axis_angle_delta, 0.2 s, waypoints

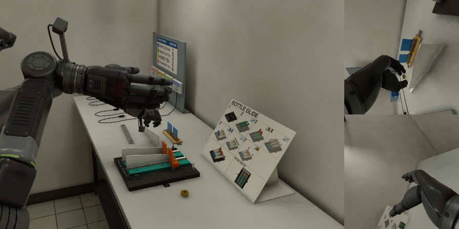R 470 -244 547, 83 54 -11, 54 -84 -8, 96, tips 15 -12 123, 21 106 124, 4 106 125, -13 107 122, -28 104 102. L 532 621 82, -7 68 -73, -98 -19 -8, 20, tips 15 -29 125, 23 -64 126, 6 -65 125, -10 -40 66, -22 -39 60. Base. Camera 425 -942 721, 13 93 -35, 99 -13 2

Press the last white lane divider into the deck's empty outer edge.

right position: 0.0 0.0 0.0; rotation: 1.00 0.06 -0.03 0.1
left position: 0.0 0.0 -0.5; rotation: -0.49 -0.01 0.87 0.1; gripper: 2.0; index: 0.0 0.0 0.0; middle: 0.0 0.0 -0.1; ring: 0.0 0.0 0.0; little: 0.0 0.1 0.0
base: 0.0 0.0 0.0
